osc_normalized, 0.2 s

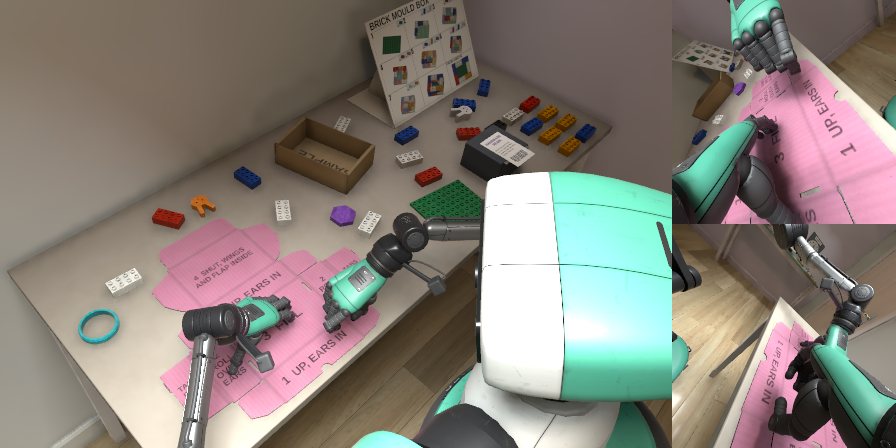R 389 -80 44, 13 14 -98, 8 99 15, 15, tips 17 25 106, 17 68 107, 6 44 74, -10 40 66, -22 39 60. L 478 45 3, 8 0 -100, -13 99 -1, 96, tips 15 29 113, 20 -122 114, 4 -124 113, -13 -122 111, -28 -117 92. Base. Camera 8 378 945, 46 -51 -73, -70 -71 5

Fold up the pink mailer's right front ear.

[-0.009, -0.078, 0.000, -0.083, 0.042, 0.032, 0.72, 0.003, 0.007, 0.008, 0.000, -0.008, 0.009, 0.000, -0.002, 0.016, 0.006, 0.000, 0.009, -0.001, 0.000, 0.008, 0.000, 0.000, 0.000, 0.000, 0.000, 0.000, -1.00, 0.000, 0.000, 0.000, 0.000, 0.000, 0.000, 0.000, 0.000, 0.000, 0.000, 0.000, 0.000, 0.000, 0.000, 0.000, 0.000, 0.000, 0.000]
